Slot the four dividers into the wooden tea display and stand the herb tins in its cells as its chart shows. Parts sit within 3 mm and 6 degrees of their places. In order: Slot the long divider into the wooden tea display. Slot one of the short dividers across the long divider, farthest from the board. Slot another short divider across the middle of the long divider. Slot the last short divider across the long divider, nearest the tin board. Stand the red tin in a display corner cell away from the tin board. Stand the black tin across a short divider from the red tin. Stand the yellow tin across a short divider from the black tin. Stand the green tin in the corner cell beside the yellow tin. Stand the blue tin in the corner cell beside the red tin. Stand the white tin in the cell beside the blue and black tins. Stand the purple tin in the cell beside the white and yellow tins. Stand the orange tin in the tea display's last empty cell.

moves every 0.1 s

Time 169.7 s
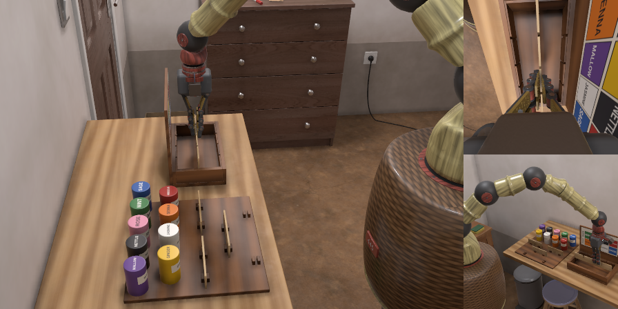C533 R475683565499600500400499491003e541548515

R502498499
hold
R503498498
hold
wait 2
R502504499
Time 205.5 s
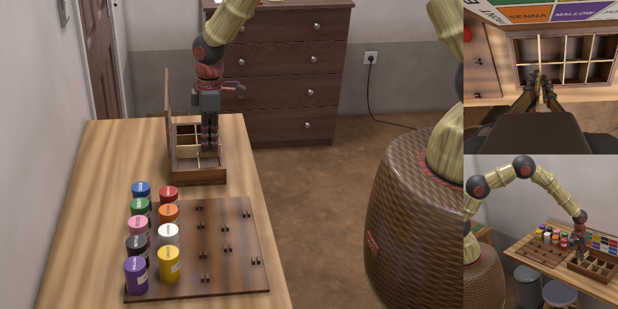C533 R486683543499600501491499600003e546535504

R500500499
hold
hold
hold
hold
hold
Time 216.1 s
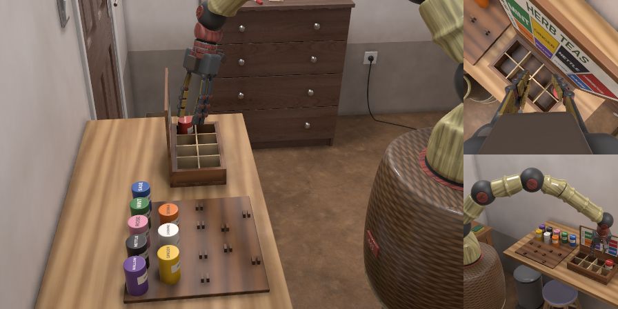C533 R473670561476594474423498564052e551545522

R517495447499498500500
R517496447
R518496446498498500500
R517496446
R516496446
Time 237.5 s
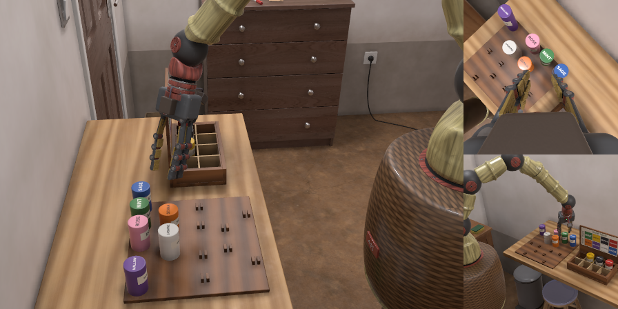C533 R460667492477592468419500558051e545530486

R463508471499498501500
R470513477
R484516487
R494512495
R500506500
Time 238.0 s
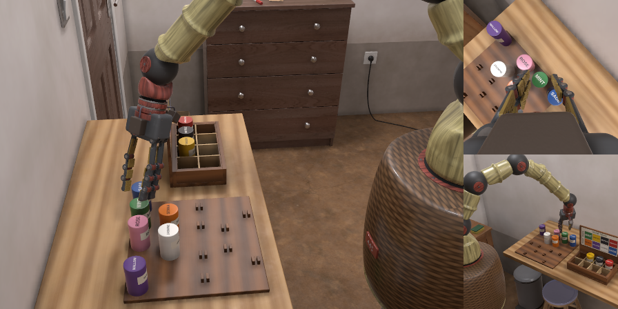C533 R446674482478592467417501556051e536539482

hold
R502498500500500501500
hold
hold
R501504498
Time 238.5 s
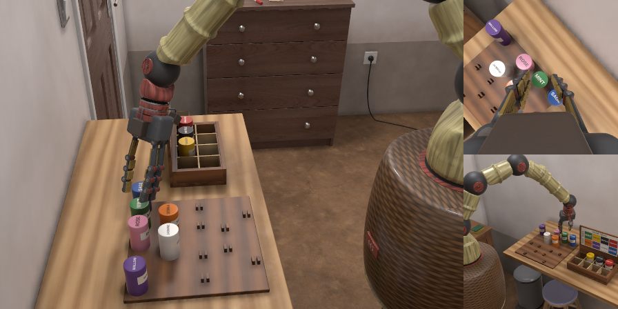C533 R447674482477591467417500556051e536539482

R502510498
R503516498
R502517498500500500491
R502514499
R501508499
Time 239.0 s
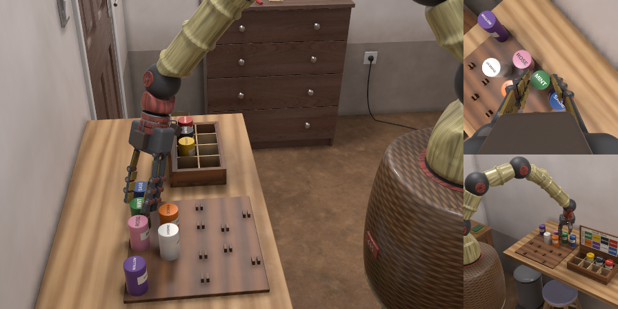C533 R447682482478591466417500556051e533544483

hold
R502500499
hold
hold
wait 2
R502488499
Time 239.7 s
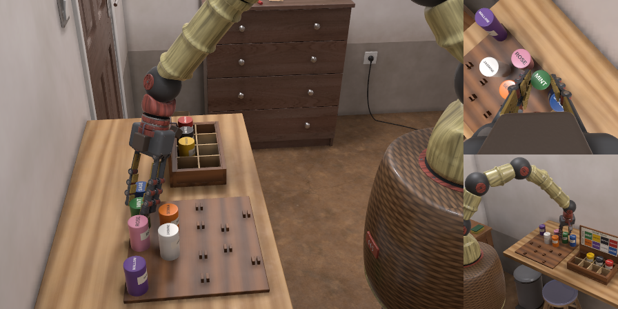C533 R447683482477591466417500556044e533545483

R502476500
R503460502
R509452506
R519454515
R530464525500500500500
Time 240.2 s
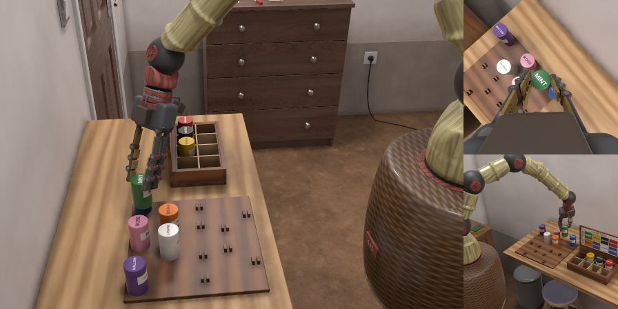C533 R450666485477591467418499557044e541532483

R539479533
R542491536
R542500538500500500500
R539504540
R533505545
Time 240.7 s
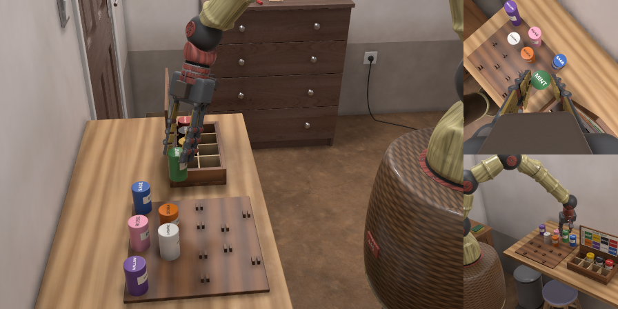C533 R471661503476591467418499557044e554525491

R525504549
R510505552
R496506552501501500500
R488509546
R487510537
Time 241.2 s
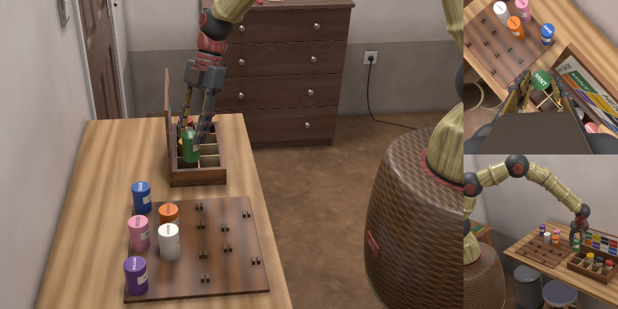C533 R474665530476591467418499557044e554533505

R492511522
R497510508
R501506499
R502501498
hold
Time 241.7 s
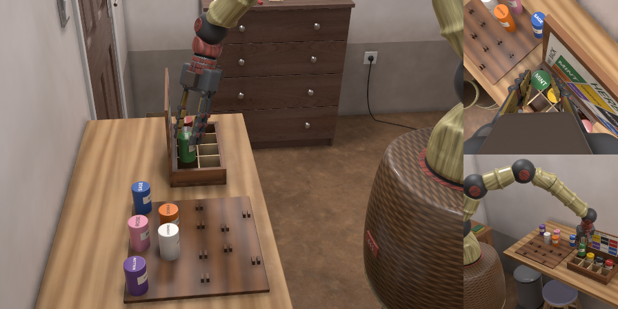C533 R472670535476591467418499557044e551538509

hold
R500508500
R500517499
R501524498
R501523499
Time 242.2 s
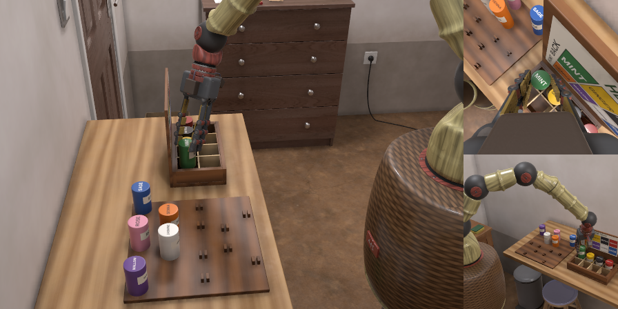C533 R472677535476591467418499557044e549542511

R502517499
R502510499
R501504499
R502503499500500500507
hold
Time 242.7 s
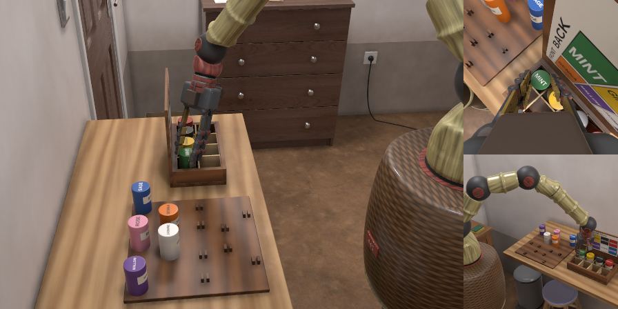C533 R472683535476591467418499557044e548546512

hold
hold
hold
hold
hold
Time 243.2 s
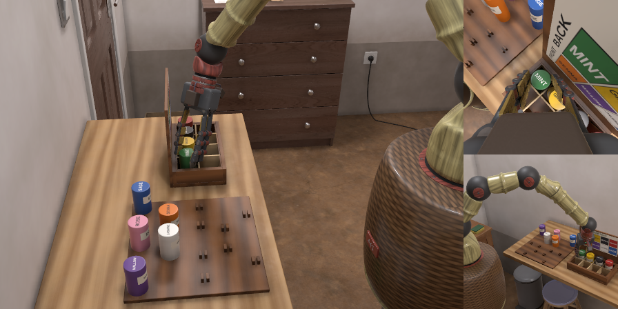C533 R472683536476591467418499557051e548546512

hold
R501488499
R502478497501500500500
R505468487502501499500
R511466474503502498500
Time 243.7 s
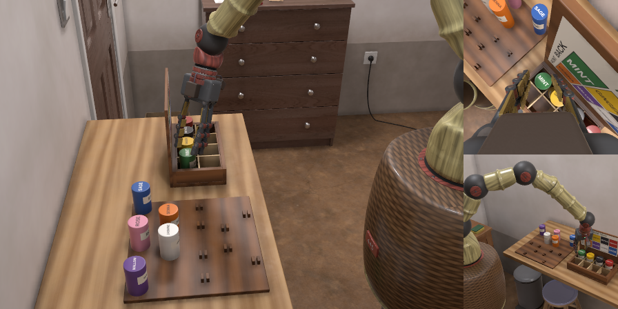C533 R473674532476592469419499558051e550540509

R515473461504503496500
R514484452505504495500
R499492450505504494500
R481493454505504494500
R465493463505504495500
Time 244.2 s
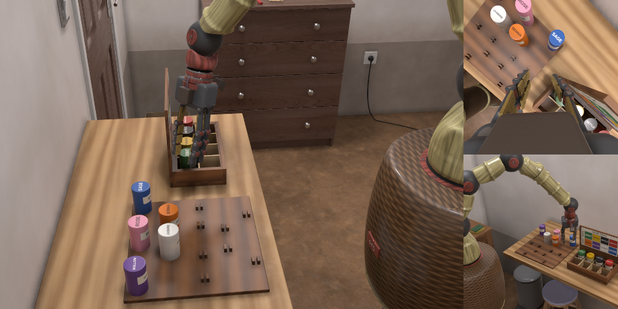C533 R471668509483596479423500564051e551528492

R457494471505504495500
R453496477505505495500
R453499479505505495500
R460506482505504497500
R470513486504502498500
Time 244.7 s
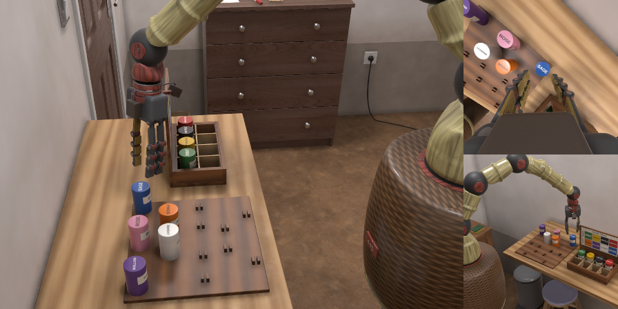C533 R448669499490599489428501569051e536536482

R485516492
R495513497
hold
R502500500
R502498499
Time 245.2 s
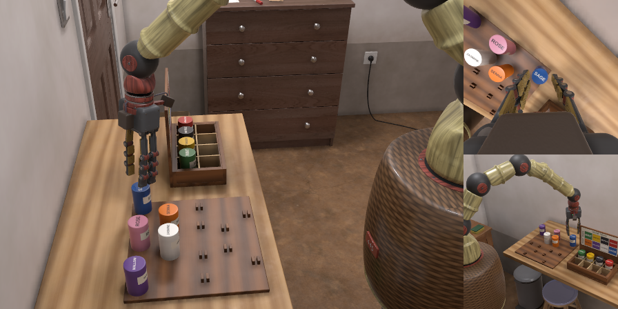C533 R445674498490599490428500570051e532541481

hold
hold
hold
R502504499500501500500
R502510499
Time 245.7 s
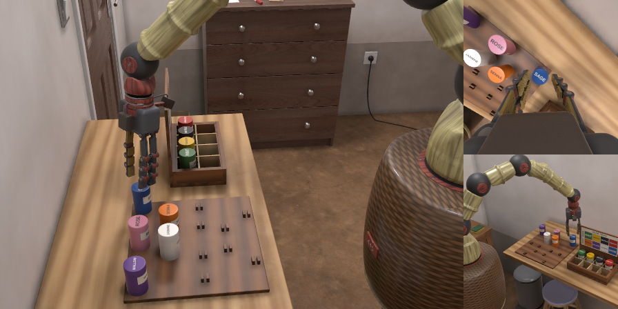C533 R445676497491599490429500570051e532542481

R502516498
R501516499500500501491
R502513499
R502508499
hold
